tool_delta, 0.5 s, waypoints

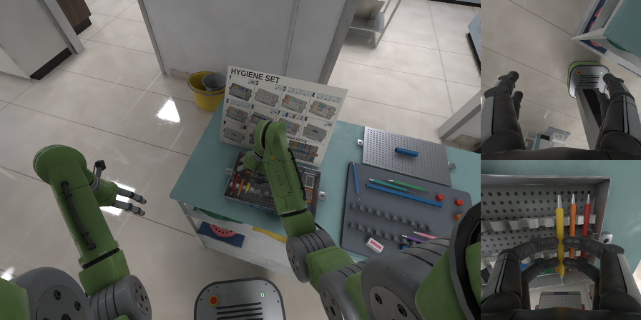R 40 731 398, -16 99 5, -94 -17 29, 4, tips 18 -10 131, 18 10 131, -18 10 130, -18 -10 131. L -367 652 244, 0 100 0, 100 0 10, 126, tips 18 74 147, 18 -74 147, -18 -74 147, -18 74 147. Base. Head -6 57. Camera 1639, 0 84 54, 100 0 0

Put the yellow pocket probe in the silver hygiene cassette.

R502496522500500500497t500504498i500494496m500493496r500507495 L500501500 B500500500
